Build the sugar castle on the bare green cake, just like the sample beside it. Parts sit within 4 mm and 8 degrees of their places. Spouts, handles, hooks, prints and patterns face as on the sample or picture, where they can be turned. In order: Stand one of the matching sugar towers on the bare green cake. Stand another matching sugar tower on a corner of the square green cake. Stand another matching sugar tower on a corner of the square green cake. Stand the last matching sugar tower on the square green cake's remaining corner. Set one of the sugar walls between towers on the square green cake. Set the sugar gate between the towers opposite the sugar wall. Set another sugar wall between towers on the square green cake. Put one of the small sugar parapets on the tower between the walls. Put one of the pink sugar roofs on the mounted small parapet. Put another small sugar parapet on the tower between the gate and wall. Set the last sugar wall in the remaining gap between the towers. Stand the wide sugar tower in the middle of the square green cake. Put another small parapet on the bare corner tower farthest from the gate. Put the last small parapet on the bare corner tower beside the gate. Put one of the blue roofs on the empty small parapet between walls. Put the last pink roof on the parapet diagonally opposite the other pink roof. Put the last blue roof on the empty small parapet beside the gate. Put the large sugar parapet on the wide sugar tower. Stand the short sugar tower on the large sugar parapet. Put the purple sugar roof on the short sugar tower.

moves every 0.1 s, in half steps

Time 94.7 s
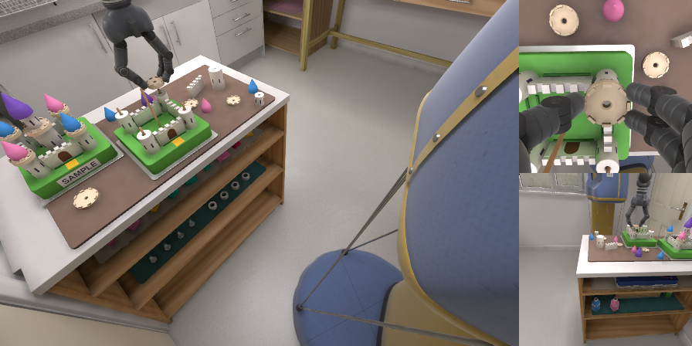C552 R419583403499600500573500569039t500468676i515529678m485530678e511462449

R501506496502494501500
R503512499
R503518499
R503522499
R501522498
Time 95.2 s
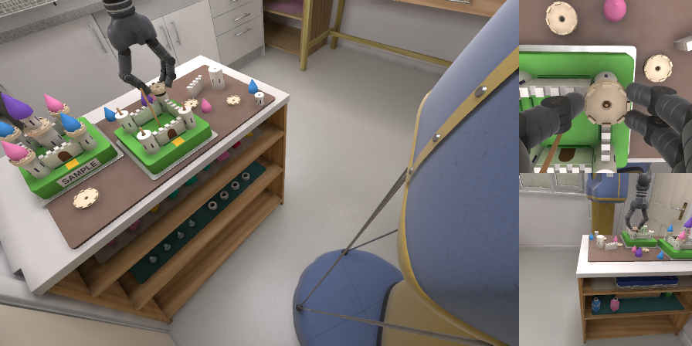C552 R419588404499600501572500570039t500468676i515529678m485530678e511464449

R501518496
R501508496
hold
hold
Rt500505499i500496499m500495499
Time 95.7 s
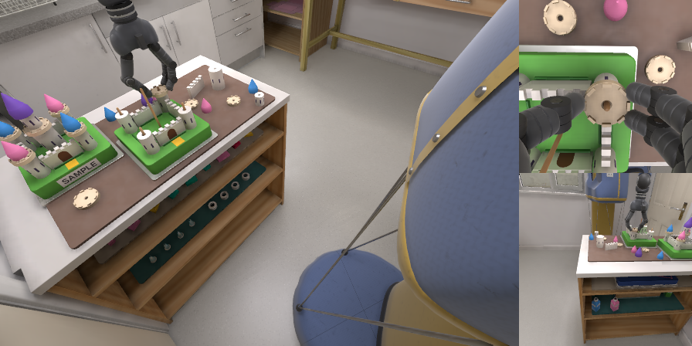C552 R419590403499600501572500570039t500468676i515529678m485530678e510465449

Rt500499500i500499500m500499500
Rt500499500i500502500m500502500
Rt500498500i500503500m500503500
Rt500497500i500504500m500504500
Rt500496500i500504500m500504500
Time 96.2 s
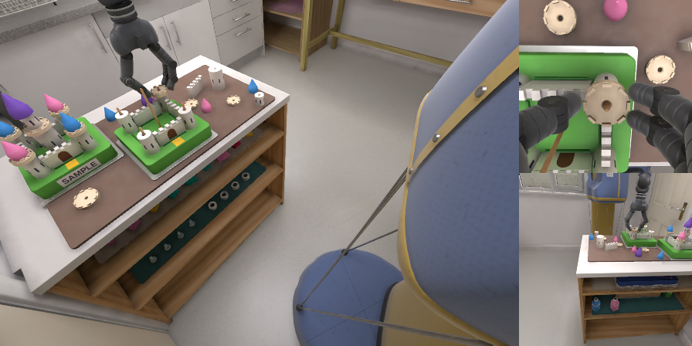C552 R419590404499600501572500570046t500464677i515533678m485534678e510465449

Ri500504500
hold
R501490496
R501476498i500501500
R506462500
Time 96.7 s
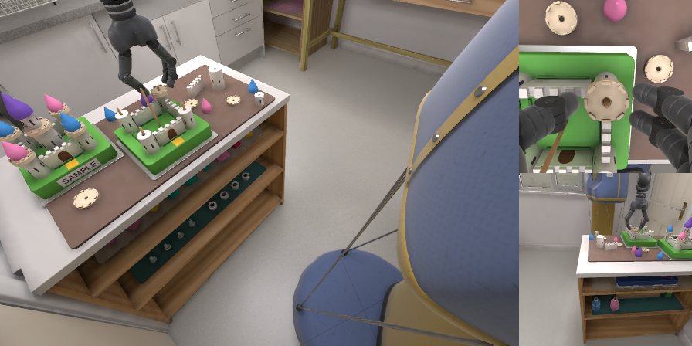C552 R419587404499600501572500570051t500462677i515536678m485536678e511464449

R520454505500504500500
R542460514500510500500
R569478528500516500500
R583502535500520500500e568504549
R582518533498522499500
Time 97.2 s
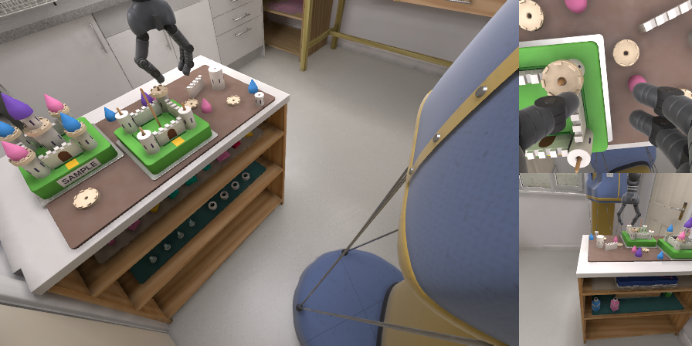C552 R434583410498600501580501561051t500462677i515536678m485536678e523461458

R569530526498520499500
R556544521499518497500
R542558514501518498500
R530572510500518500500
R519568507500514500500
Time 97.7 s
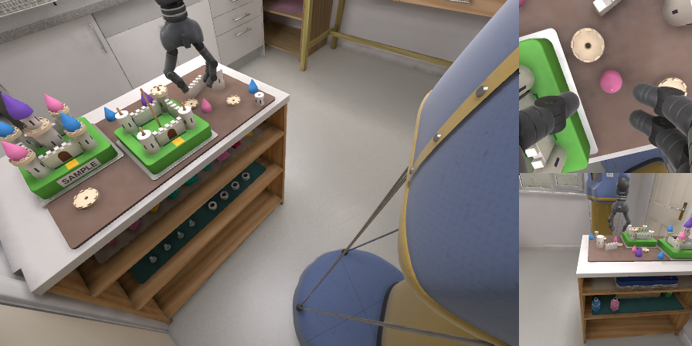C552 R445598416499600500589501546051t500462677i515536678m485536678e533470466

R510552501500508500500e497534503
R503528497500504500500e497514501
Re496508499
hold
hold
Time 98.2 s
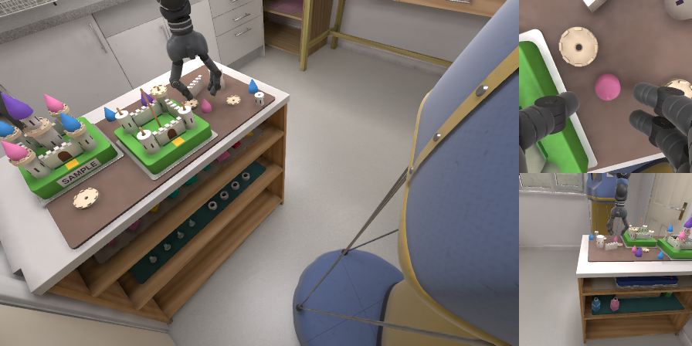C552 R446603416499600500590501544051t500462677i515536678m485536678e532474466

hold
R501506498t500505500i500495500m500495500
R501516498
R501530498t500505500i500495500m500495500
R501540496i500498500m500498500
R503542497t500506498i500496499m500496499
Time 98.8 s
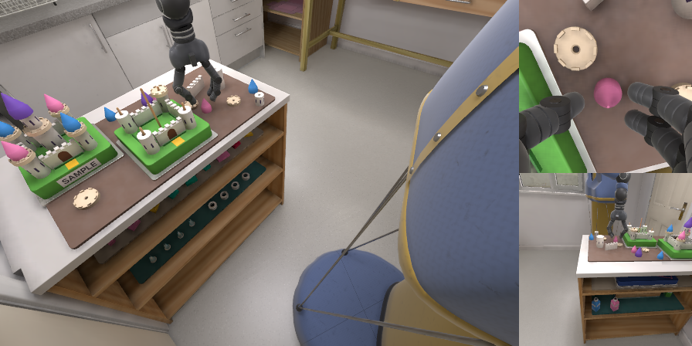C552 R446609416500600500590501544041t500468677i515531678m485531678e531478466

R501534498t500501500i500499500m500499500
R501524498
R501514498
hold
hold
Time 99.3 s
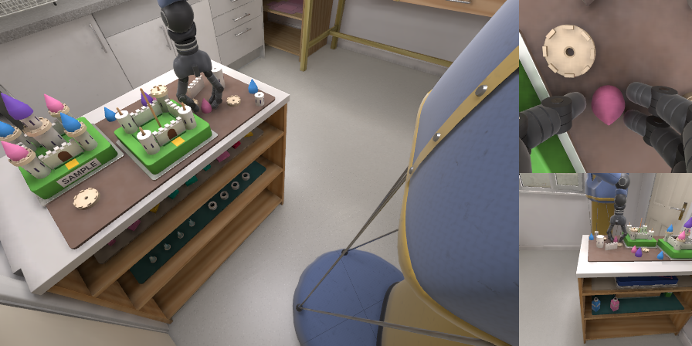C552 R446616416499600500590501544039t500469677i515530678m485530678e530481466

hold
Rt500505500i500495500m500495500
hold
Rt500505500i500495500m500495500
Rt500505500i500495500m500495500
Rt500505500i500495500m500495500
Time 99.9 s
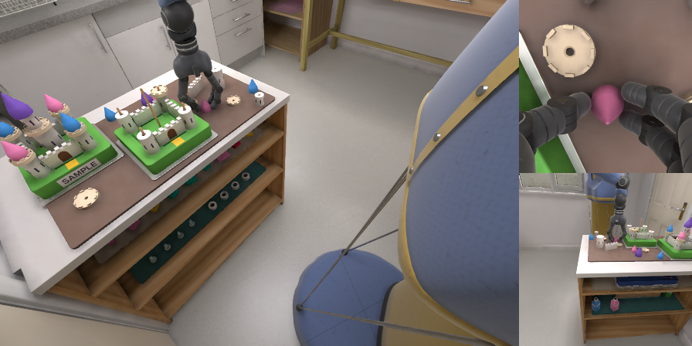C552 R446616416499600500590501544027t500475677i515524678m485525678e530481466

Rt500500499i500495500m500499500
Rt500501500i500499500m500499500
Rt500505498i500498499m500496498
Rt500510497i500496498m500494498
Rt500510497i500495498m500493498
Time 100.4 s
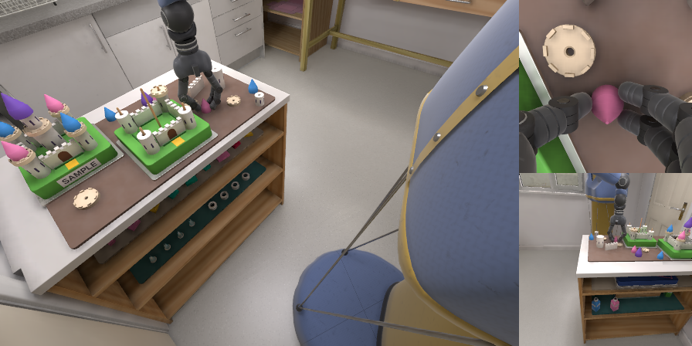C552 R446616416499600500590501544024t500476676i515522678m485524678e530481466

R501488496i500495498
R501472496m500493498
R501446498
R501416498t500509497m500492497e512454502
R497394497i500494498m500491497e515438501
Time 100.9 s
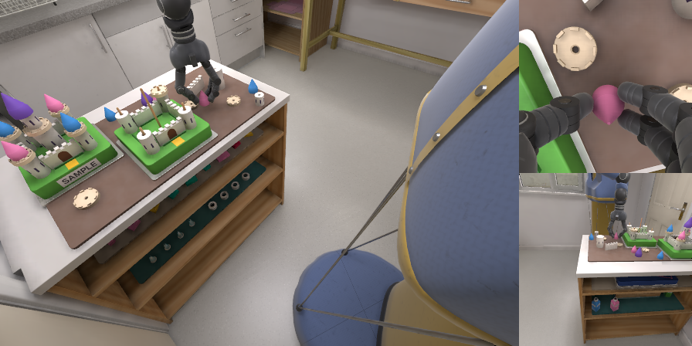C552 R446606416499600500590501544023t500477676i515521677m485524678e533476466

R490386492e510438497
R479392486500498500500e496446488
R466404482e480446478
R450428474501498498500e458438462
R435454469e440450452
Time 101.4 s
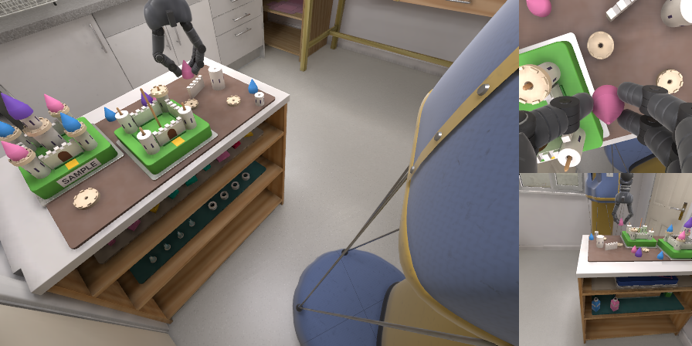C552 R439581413499600500589501545023t500477676i515521677m485523678e530459462

R420478462e427478447
R409494458500498500500e420502445
R419506464
R449516476
R477516488
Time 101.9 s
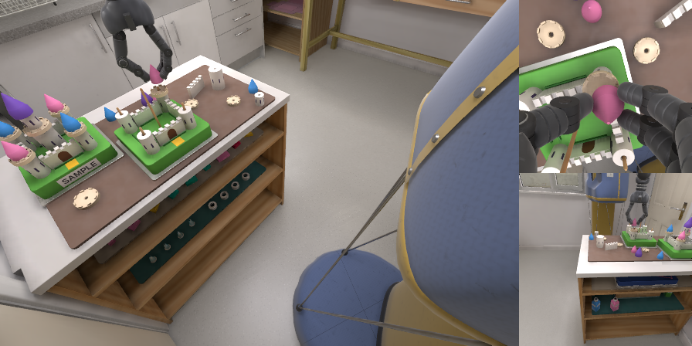C552 R419580404500600500589500546023t500477676i515521677m485523678e513457449

R496508494
hold
hold
hold
hold
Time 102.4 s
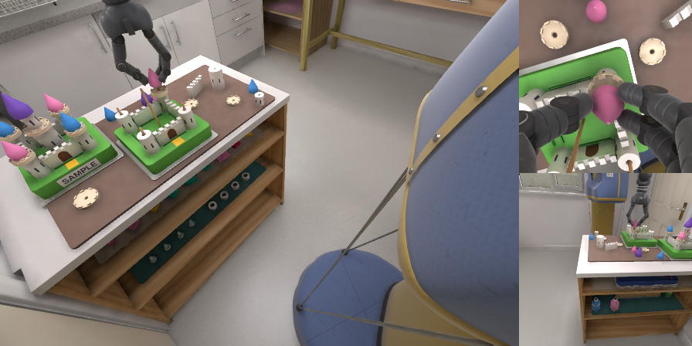C552 R419581404499600500589501546023t500477676i515521677m485523678e512458449

R501504498
R501508498
R501512498
R501512498
R501512496
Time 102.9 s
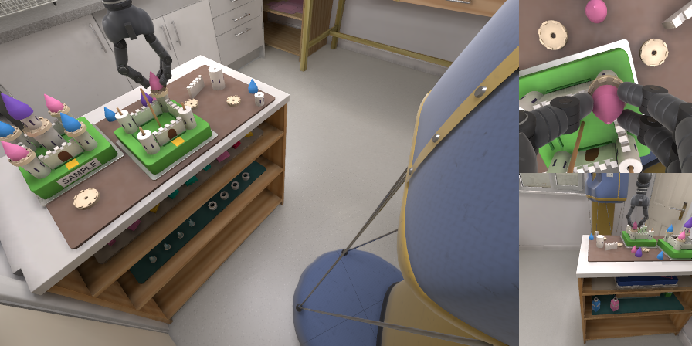C552 R418584404499600500589501546023t500477676i515521677m485523678e511460449

R501512496
hold
hold
hold
Rt500505499i500498500m500496499
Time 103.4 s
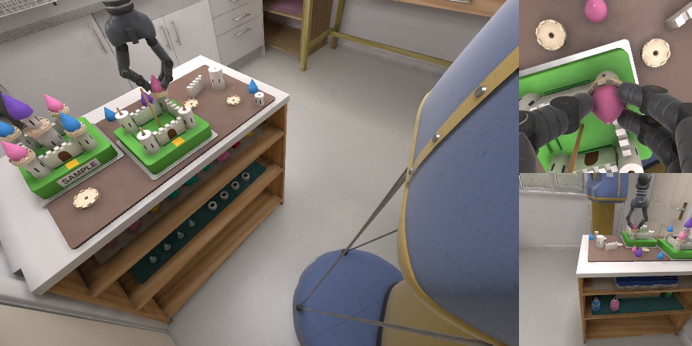C552 R418586404499600500589501546023t500477676i515521677m485523678e511461449

Rt500499500i500499500m500499500
Rt500499500i500501500m500502500
Rt500497500i500503500m500503500
Rt500497500i500505500m500504500
Rt500492500i500509500m500508500
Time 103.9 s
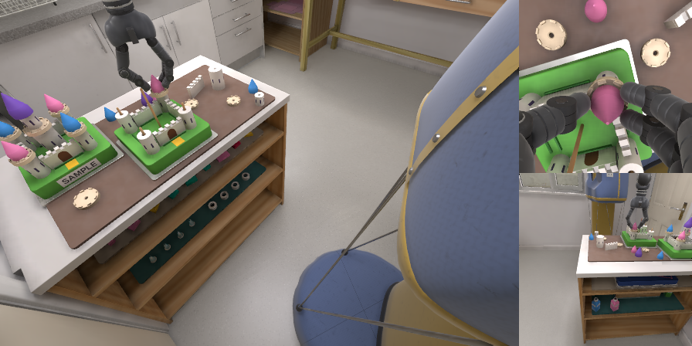C552 R418586404499600500589501546031t500473677i515525678m485527678e511461449

Rt500488500i500513500m500511500
hold
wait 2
Rt500499500i500502501
hold
R501490498i500501500
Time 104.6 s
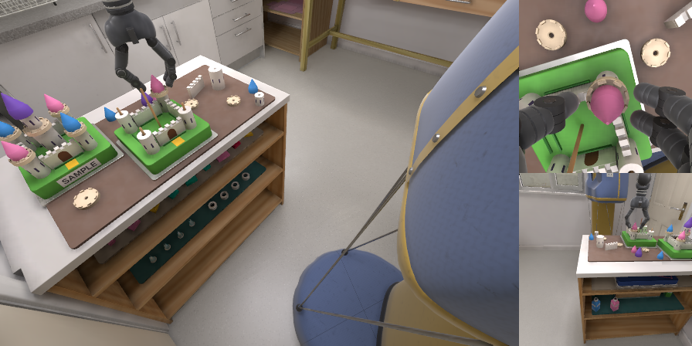C552 R418586404499600500589501546053t500461677i515538678m485537678e511461449

R501478498
R504458501501502498500
R508438507501506498500
R518440521500512500500
R531464540500518500500e540486526
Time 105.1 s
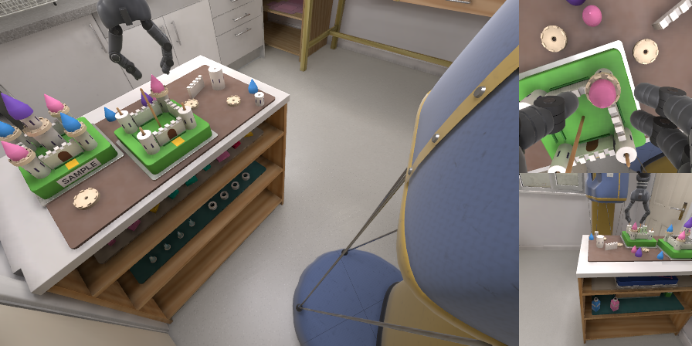C552 R420576406499600500591501542054t500461677i515538678m485537678e515455450

R541498552500522500500e540502531
R539522554500524500500
R533546545500526500500
R527566537500526500500
R522582529500528500500
